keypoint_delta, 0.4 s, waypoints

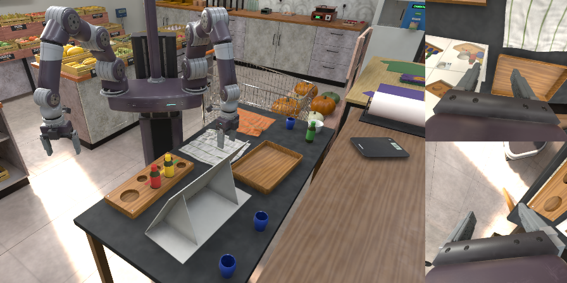R -564 634 907, 0 100 0, 99 0 12, 94. L 72 649 1019, -1 100 1, 65 0 76, 68. Base. Camera 836, 1 54 84, 100 -2 0

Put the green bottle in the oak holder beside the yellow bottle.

R500500500501500500501500500 L644499554505501496497501504 B500500500
